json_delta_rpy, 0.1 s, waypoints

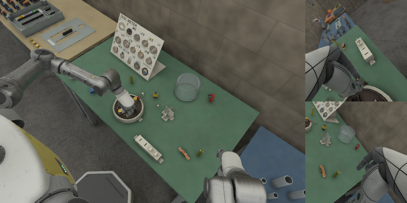R 525 -439 312, 0 0 -100, 87 50 0, 54, tips 11 2 134, 16 99 135, 7 47 80, -11 43 71. L 512 80 114, 0 -2 -100, -2 100 -2, 1, tips 17 -38 134, 18 -61 135, 7 -49 68, -11 -47 60. Base. Camera 230 -372 1044, 39 36 -84, 68 -73 1

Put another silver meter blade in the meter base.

{"right": {"position": {"x": -0.3, "y": -0.2, "z": 0.1}, "rotation": {"roll": -0.2, "pitch": -0.1, "yaw": 0.3}, "grip": 0.53, "thumb": {"thumb_x": 0.0, "thumb_y": -0.1, "thumb_z": 0.0}, "index": {"index_x": 0.0, "index_y": 0.2, "index_z": 0.0}, "middle": {"middle_x": 0.0, "middle_y": 0.4, "middle_z": -0.2}, "ring": {"ring_x": 0.0, "ring_y": 0.1, "ring_z": -0.6}}, "left": {"position": {"x": 6.8, "y": 27.1, "z": 2.5}, "rotation": {"roll": 0.5, "pitch": 0.0, "yaw": 0.0}, "thumb": {"thumb_x": 0.9, "thumb_y": -12.3, "thumb_z": -3.8}, "index": {"index_x": 1.6, "index_y": 10.8, "index_z": -3.9}, "middle": {"middle_x": -0.1, "middle_y": 0.5, "middle_z": 0.3}, "ring": {"ring_x": 0.0, "ring_y": 0.5, "ring_z": -0.1}}, "base": {"forward": -0.7, "left": -0.7, "turn_left": 0.0}}
